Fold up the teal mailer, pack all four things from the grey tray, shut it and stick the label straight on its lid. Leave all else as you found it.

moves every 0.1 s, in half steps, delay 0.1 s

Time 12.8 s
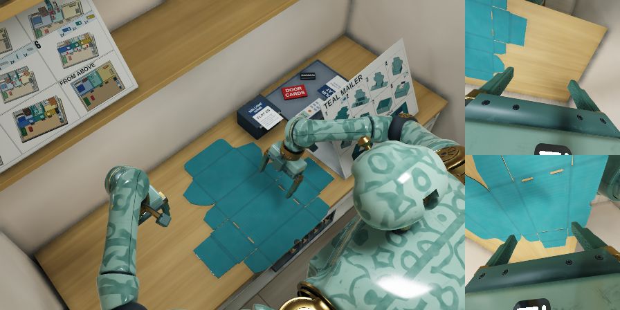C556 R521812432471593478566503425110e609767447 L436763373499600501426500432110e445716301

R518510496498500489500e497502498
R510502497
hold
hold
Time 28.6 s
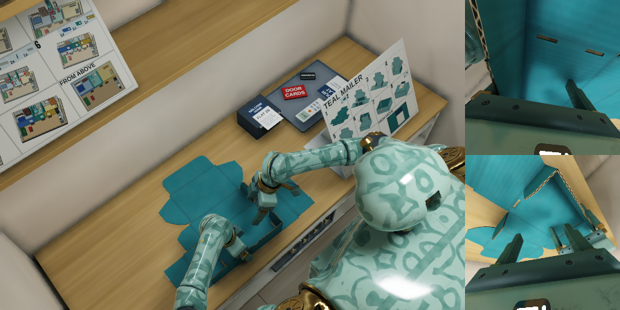C556 R503817411469594487527495404103e589772438 L490840394525595519436502577099e463770315

R537510430504424495500
R523554452499448494500
R502594487495474494497
R484598518495490496500
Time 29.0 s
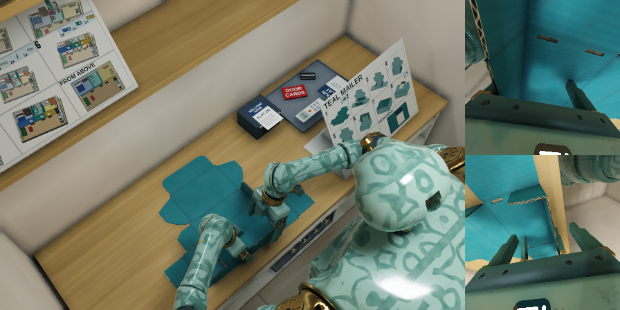C556 R508826401479595477561494421099e588775435 L490840394525595519436502577099e463770315

R475580534
R480560527
R490546513
R496528505
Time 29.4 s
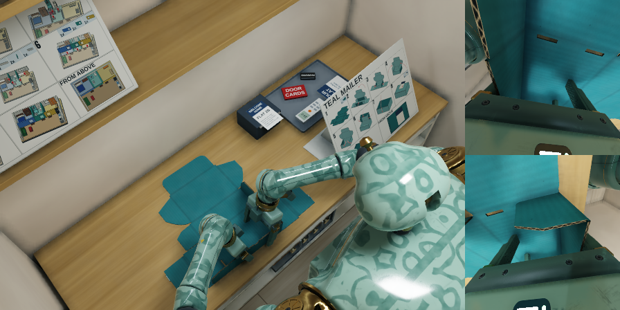C556 R504839405480595476563494422099e586778430 L490840394525595519436502577099e463770315

hold
R498520506
hold
R499520504 L502520494
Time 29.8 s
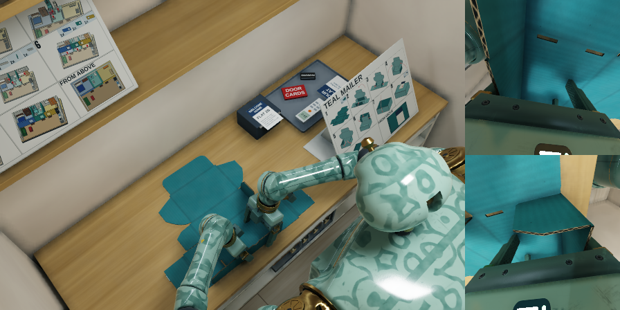C556 R504839405478595478563496422099e587778430 L490840394525595519436502577100e464770315

R500522503 L499496492493502500500
R502526504 L493470482492500507500
R503526502 L481460458490500513500
L467472430488500516468
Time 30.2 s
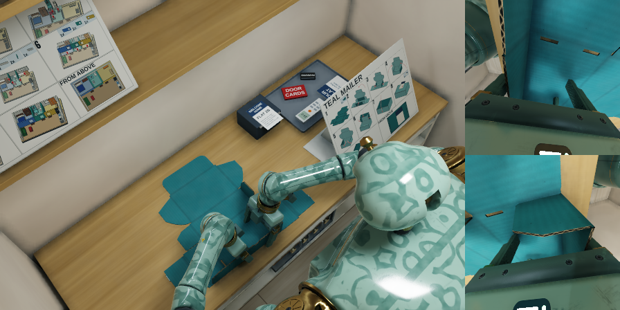C556 R504839405477595478563497422099e587778430 L489835389519597516436500577100e460767312

R502524504493500492500 L449486414486500522500
L434494411485500526460
L425496434490500527479
L427498468496500525487
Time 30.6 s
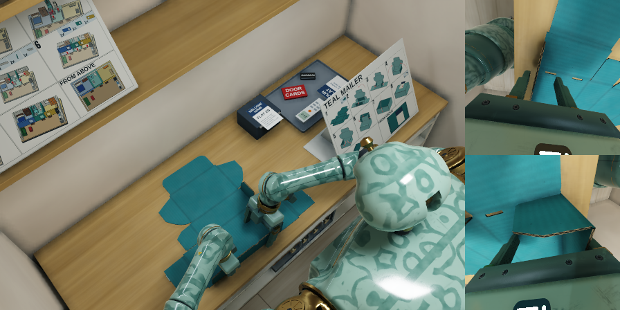C556 R504840405477595479563498422099e587778430 L475832372499600508436493577036e455761301

L442500517502500517500
R503524502 L467500558510500507500
L500500577516502495500
L528502576516502485500
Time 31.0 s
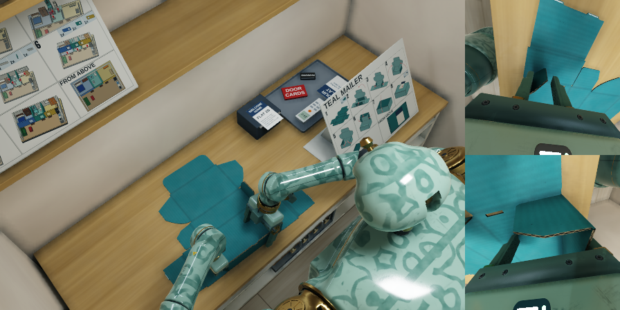C556 R504840405477595479562498422099e587778430 L470832381496599514437486576036e456761304

L552502561514502478500
L566502545509502474500
L565504516499502474500
L555504494490500477500
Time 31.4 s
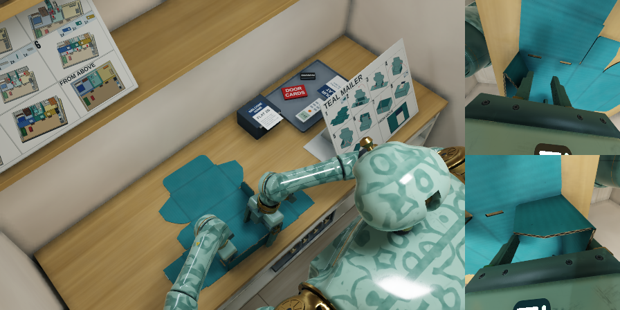C556 R504840405477595479562498422099e587778430 L482832389513597520436493577036e458765310

L531504488491500486500
hold
L504504498
L500504500498496499484
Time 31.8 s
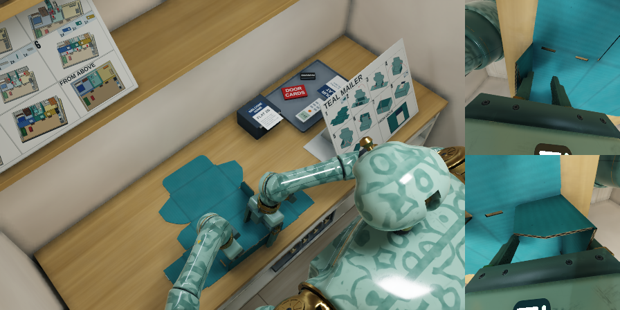C556 R504840405476595479563498422100e588778430 L486832388519597516436500577035e459765311

L482504517494470498500
L462504537488440499472
L445502544486424499500
L437502538486422499495
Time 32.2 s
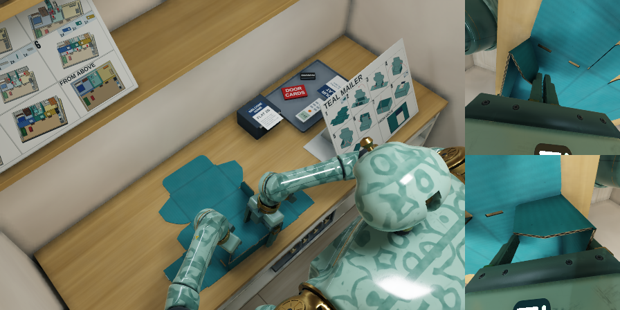C556 R504840405476595479563498422099e587778430 L480833394514598515413505549004e459765316

L426504522486422502500
L420506507486422505500
L410510493486422505500
L404510485486422505500
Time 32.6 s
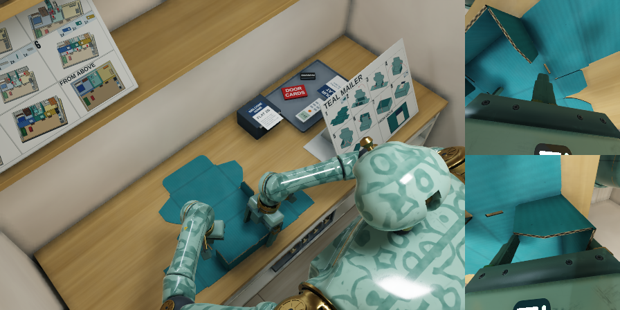C556 R504840405476595479563498422099e587778430 L461834395504599510401505486000e459763319

L402510481486422505500
L406512482486426505500
L422522487489440504500
L446532492492456504500
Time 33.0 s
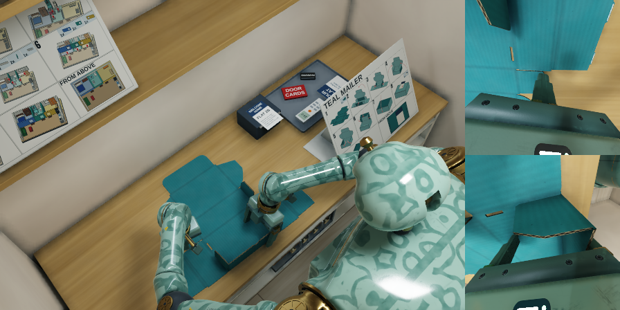C556 R504840405477595479563498422099e587778430 L444837391499600502419500441000e459761322

L471534496495476504500
L490530500
L497520500
hold
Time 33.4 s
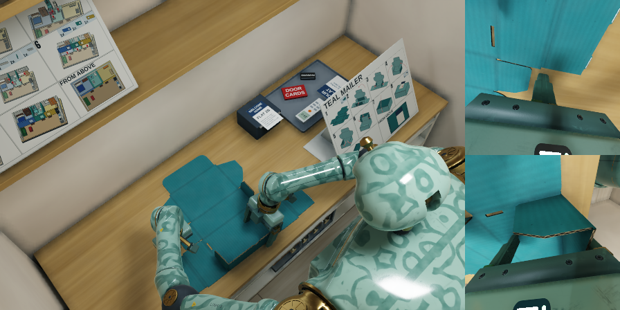C556 R504840405476595479563498422100e587778430 L441841391497600500424498436000e461763325

hold
R504528501 L513506512500504500500
R504530501 L525504524500506500500
L527504528
L516502519
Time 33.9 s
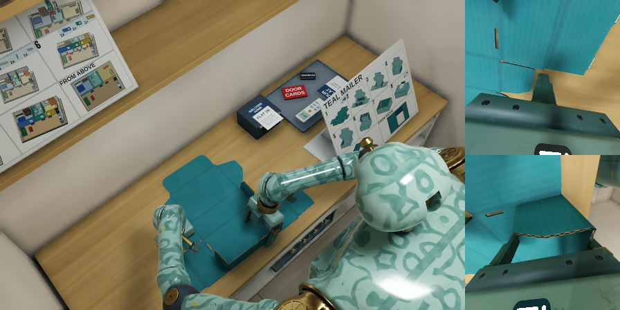C556 R504840405476595479563499422099e587779430 L444841393497600500422498437000e462763327

L510498513
L510490513
R506530499 L511476516504502498500
L513466520506502499500
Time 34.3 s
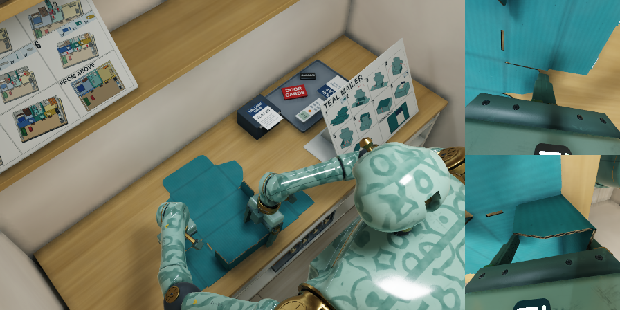C556 R504840405476595480562499422099e588779430 L444840393496600499422496437000e461762327

L516460525509500502500
L522458531510500503500e486482492
L533458540510502503500
L541466548510502503500
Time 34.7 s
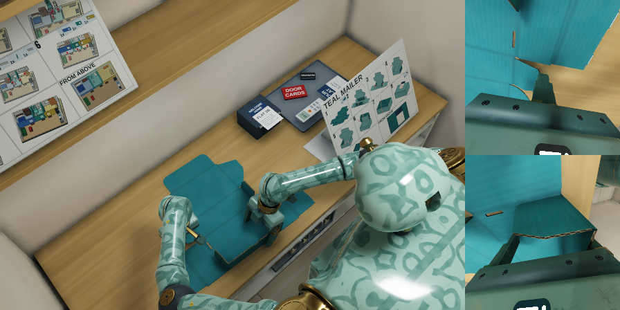C556 R504840405476595480562500421100e588779430 L448830397492600505422497437000e458759325

L550482557510502503500
L553502560511500506500
L551526558511500506500
L543540550509500504500
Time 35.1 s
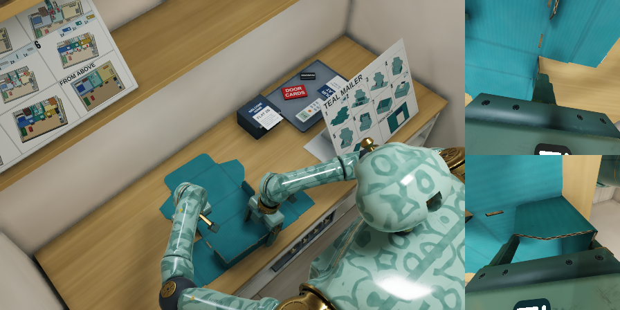C556 R504840406475595480562500421100e588779430 L458828407489599511422498437000e462760332

L532552534506500505500
L518560523506500505500
L508546513
L501522506502502501510
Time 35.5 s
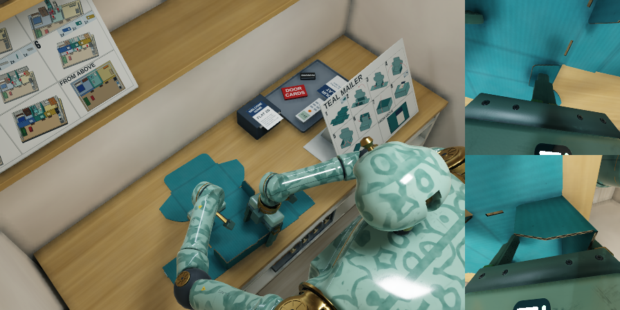C556 R504840406475595480562500421100e588779430 L464839414485598515422498437000e468765336

L498510503500500500507
hold
hold
L502508504501502498540
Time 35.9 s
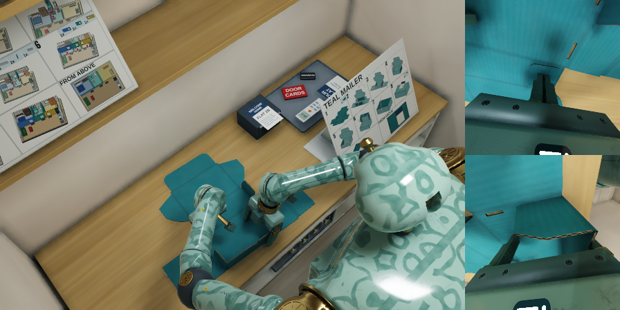C556 R504840405476595480562500422100e588779430 L463839413485598515422497437003e468765336

L506500509502502497540
L511492516505500494540
L498486513502500494538
L460476497500500497507
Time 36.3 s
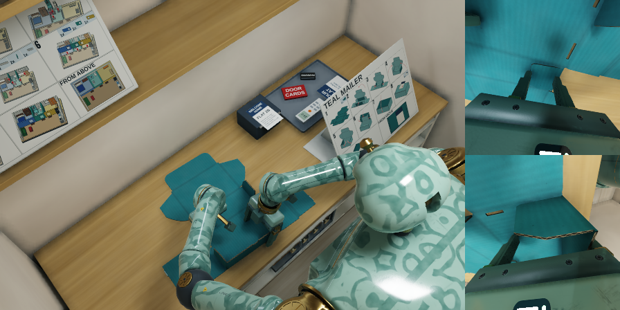C556 R504840406475595480562500421100e588779430 L465837415487598517422500438067e467765336

L438480486497500498500
L433488483495500496470
L453490490
L481490496
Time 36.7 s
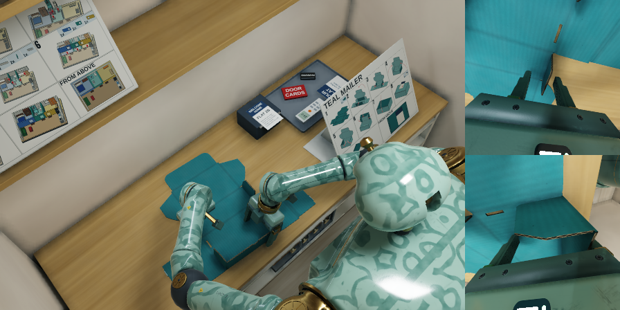C556 R504840406476595480562500421100e588779430 L452833412489598514422500438036e464762334

L494494501498500499500
hold
L498502503
hold
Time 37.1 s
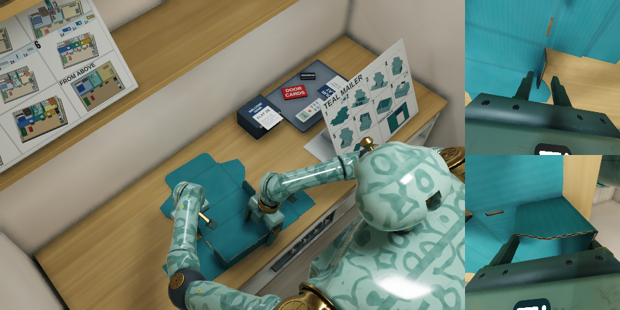C556 R504840406476595480562500421100e588779430 L452832411489598514422500438036e464761334

L498502503500500500495
L495502514500504500500
R506530495 L494502525500506500495
L494502521
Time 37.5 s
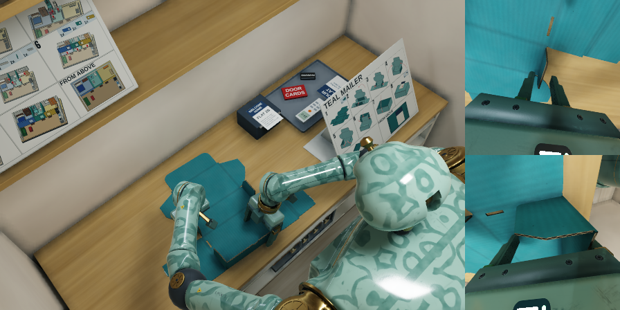C556 R504840406476595480562500421100e588779430 L452832413489598514421500439026e465761336

L496502509500502500495
hold
L497504500500500500495
hold
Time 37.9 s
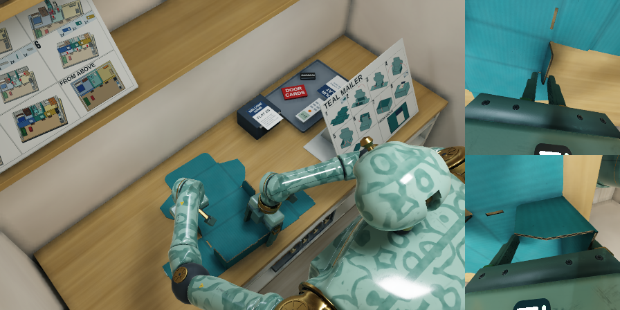C556 R504840406476595480562500422100e588779430 L452832415489598514420500440016e465761337

L499504502498500499495
hold
L498502503500500500497
hold
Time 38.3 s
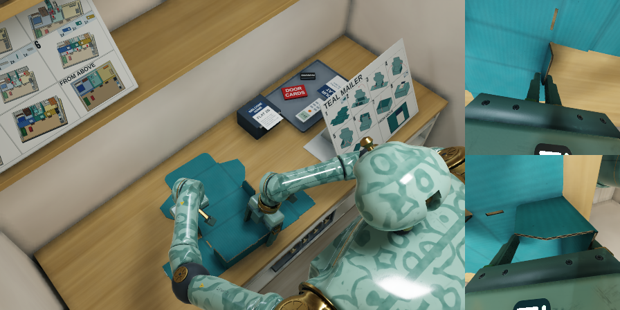C556 R504840406476595480562500422100e588779430 L452832415489598514420500440006e466761337

L497502500500500500497
hold
L496500499500500500500
L498494496505500504500
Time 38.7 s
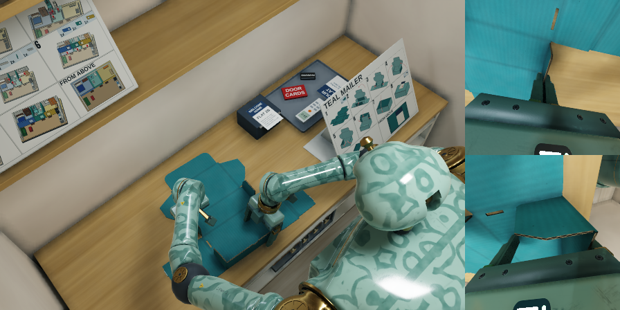C556 R504840406476595480562500422100e588779430 L452832415489598514420500440002e465761337

L502488491513500510500
L508480483522500517505e468502436
L514474475531500526500
L521474468537500530500
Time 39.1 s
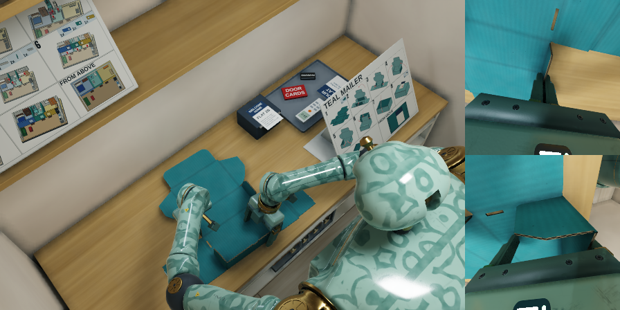C556 R504840406475595480562500422099e588779431 L453829413479594527420500440002e460762325

L526478465543500532500
L532488461543502530500
L536498459538504526500
L537510460527504520500
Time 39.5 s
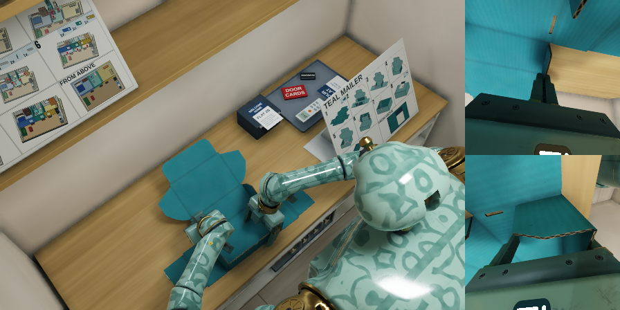C556 R504840405476595480563500422099e588779431 L458825405457572555421500439003e461769306

L537520460519504514500
L536528465512504507505
L531536468505504504500
L526546475500504500500e514512485
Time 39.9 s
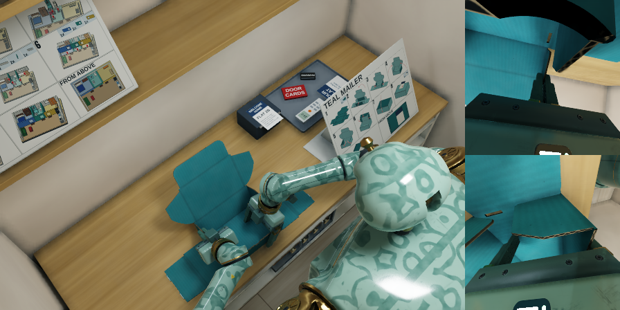C556 R504840405475595480563500422100e588779430 L463825398449555566421500439003e466775297

L520552480e510508493
L513546490
hold
hold
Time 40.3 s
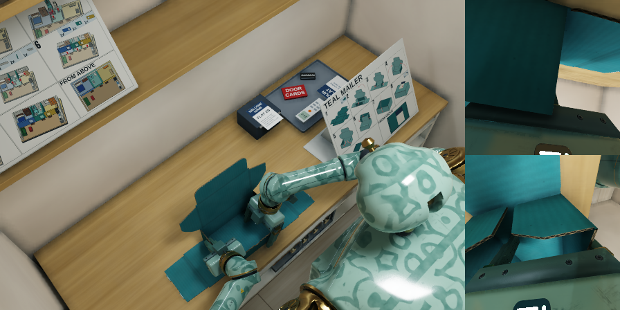C556 R504840405475595480563500422100e588779430 L467830393449554567421500439003e467776295

hold
R506528499 L499512504
L499504502
R506528502 L499502502
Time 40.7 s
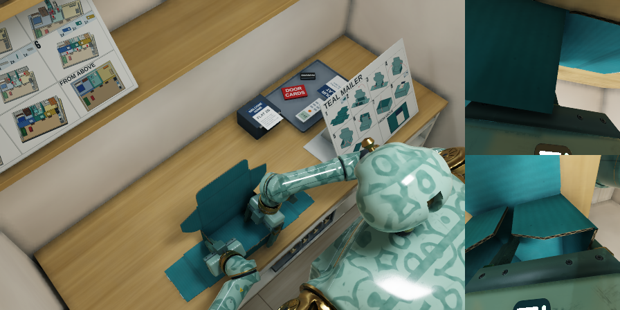C556 R504840405475595480563500422100e588779430 L467830393450555567420500440002e467775295

R505528504490500487496 L499502502
R504528505
R504528505
R505528504490500490497
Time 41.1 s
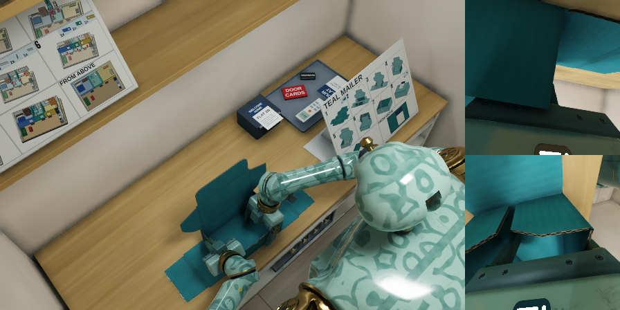C556 R504840406476595479563499422095e587778430 L467830393450556567420500440002e467775294

hold
hold
L500508503
L499514504
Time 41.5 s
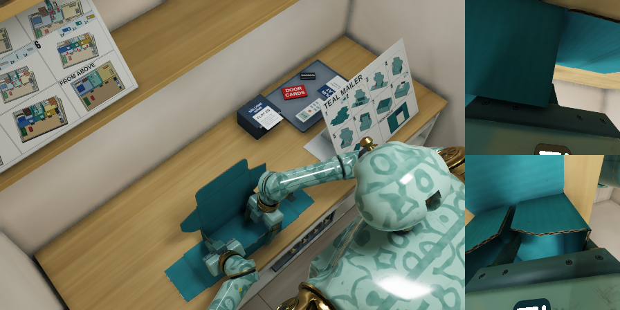C556 R504840406476595479563498422092e587778430 L467830393450556567420500440002e467775294

L498520506
L497526508
hold
L497524508
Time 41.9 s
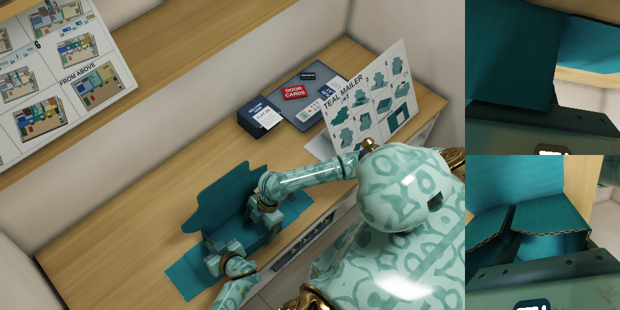C556 R504840406476595479563499422092e587778430 L467830393449555567420500440003e467776294

hold
hold
L496524505498500499490
R507520498493500490507
R512478487496500489500
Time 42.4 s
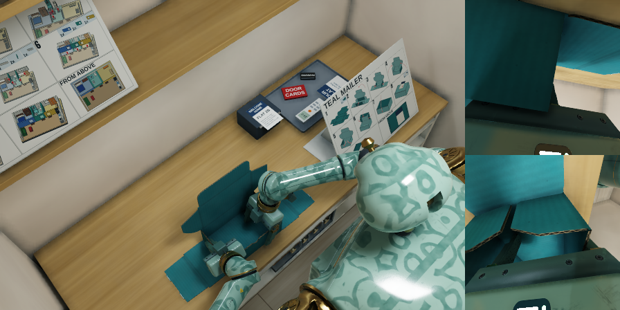C556 R504840406476595479563499422092e587778430 L467830393450555567420500440002e467776294

R514428481500498490500 L496524505
R506384482502498494500
R508380496501504496476
R528410526499528492500
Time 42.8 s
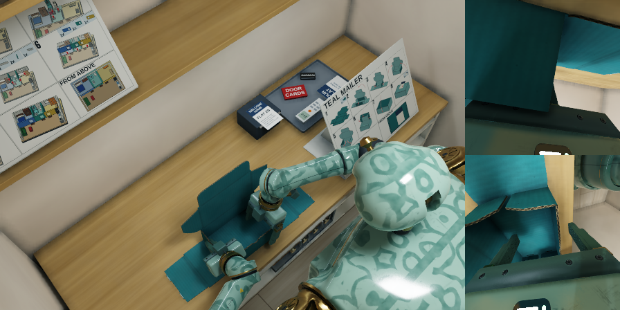C556 R507823402480596481563498423099e586772437 L467830393449555567420500440002e467776294

R550446553500552487460
R565476571502566484500
R568492576502572484481
R565506576502574484500
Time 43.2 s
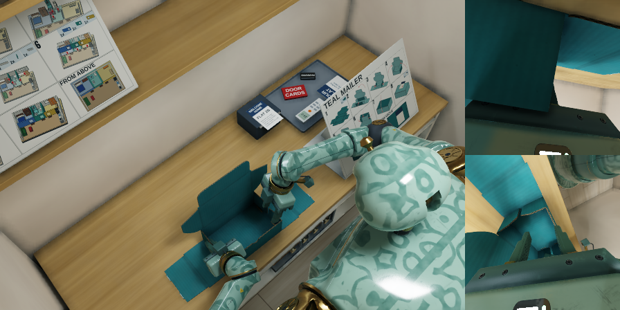C556 R520813414482598490524495403028e596765446 L467830393449555567420500440002e467776294

R559514574502574484486
R552524574504574485500
R547534575502574487492e541500506
R545542574502574487500
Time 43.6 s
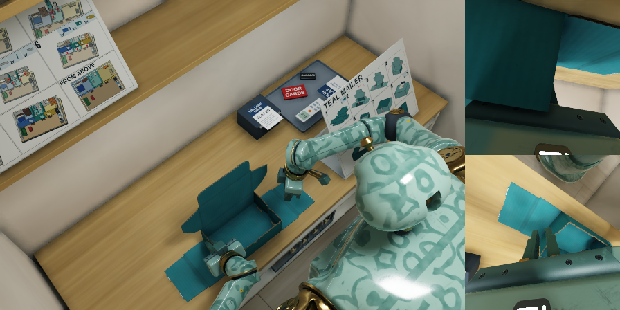C556 R530816427488599499476496403003e607763449 L467830393449555567420500440002e467776294

R545548574502572487495
R553560572501566488500
R561572568500556490500
R548576549498538493500
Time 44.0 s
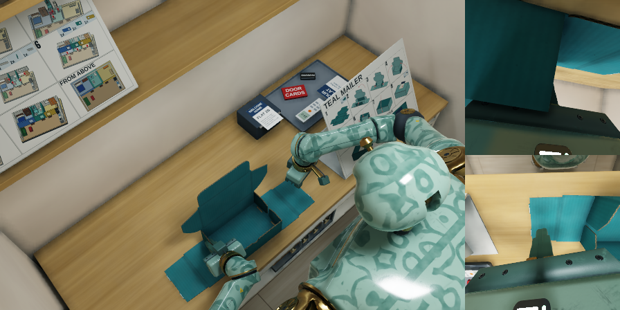C556 R541828442497600503432501427000e615764449 L467830393449555567420500440002e467776294

R527572528498520496500
R509554512
R501534506
R496518502
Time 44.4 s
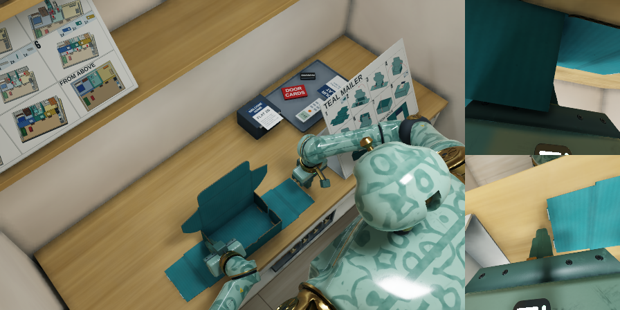C556 R547841448501600502423502437000e616767446 L467830393449555567420500440002e467776294

hold
hold
R489506492
R483504482500498500500
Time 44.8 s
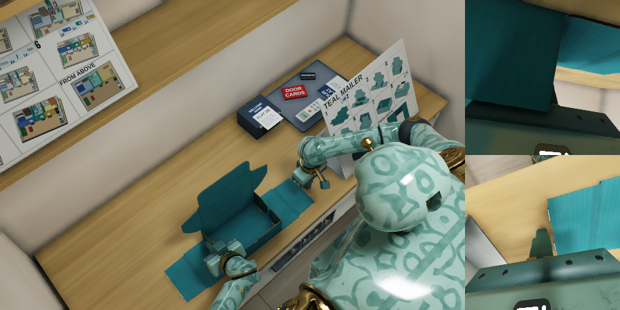C556 R547841448501600502423502437000e616768446 L467830393449555567420500440002e467776294

R480504480
R484502488
R488498493
R489490494498500503500
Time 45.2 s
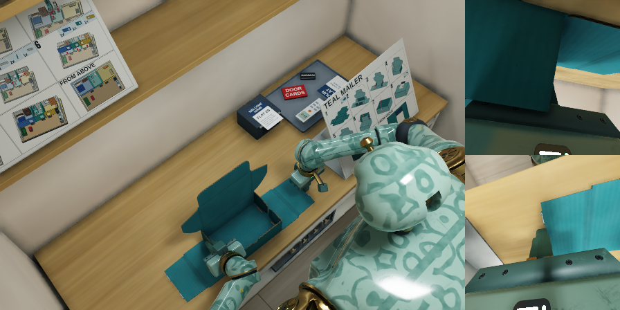C556 R545841445501600503423503436000e614768445 L467830393449555567420500440002e467776294

R488476493497500508500
R484468491493500512500
R480464487489498522500
R478464483486498529500
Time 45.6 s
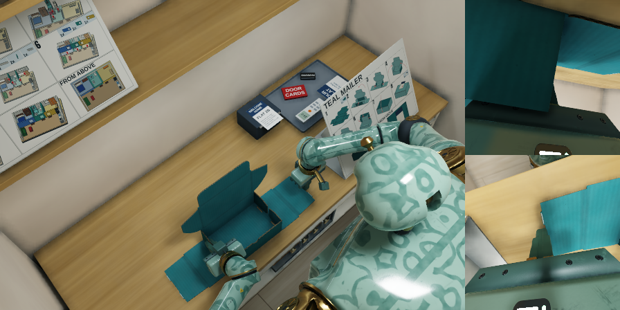C556 R544835444493600500423495436000e618766447 L467830393449555567420500440002e467776294

R470468477476496542500
R461472468468494553500
R453482462465492556500
R452498464470492550500
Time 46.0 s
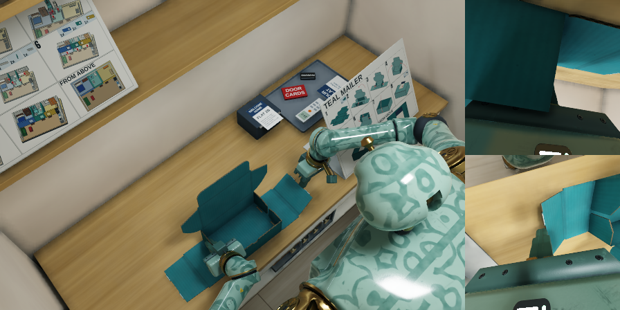C556 R539830440466592484431463438000e630766445 L467830393449555566420500440002e467776294

R464522478480496537500
R478542489490498523500 L498524503
R481544488498498513500
R496506502500500500510 L496502502500500500500
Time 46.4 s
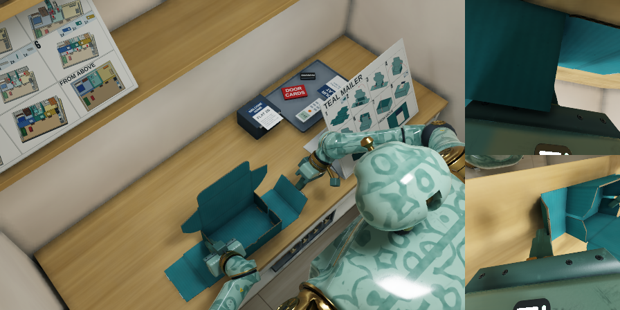C556 R535831436449582473442444441000e632768442 L467830393449555566420500439002e467776294

R498504503498500499505
hold
R500500497
hold
